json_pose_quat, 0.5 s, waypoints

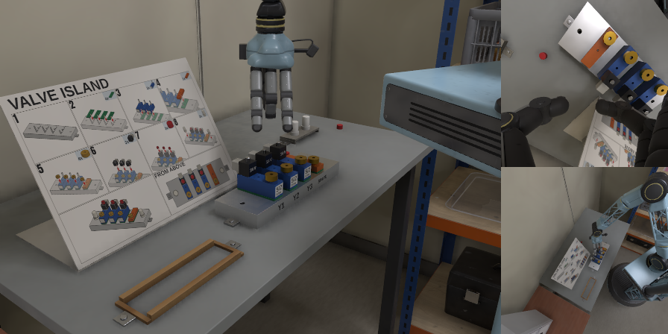R 529 247 148, 0 0 -100, -92 39 0, 37, tips 0 -34 158, 30 123 159, 0 26 160, -30 125 157. Base. Camera -406 702 460, 84 -37 -39, -40 -91 -1
{"arm": {"position": [0.529, 0.247, 0.148], "rotation": [0.001, -0.551, 0.834, 0.001], "gripper": 0.037, "thumb": [0.000, -0.034, 0.158], "index": [0.030, 0.123, 0.159], "middle": [0.000, 0.026, 0.160], "ring": [-0.030, 0.125, 0.157]}, "base": [0.000, 0.000, 0.000]}

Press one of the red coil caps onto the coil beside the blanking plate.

{"arm": {"position": [0.590, 0.183, 0.116], "rotation": [0.002, -0.271, 0.963, 0.000], "gripper": 0.030, "thumb": [0.000, -0.027, 0.157], "index": [0.030, 0.125, 0.157], "ring": [-0.030, 0.125, 0.156]}}
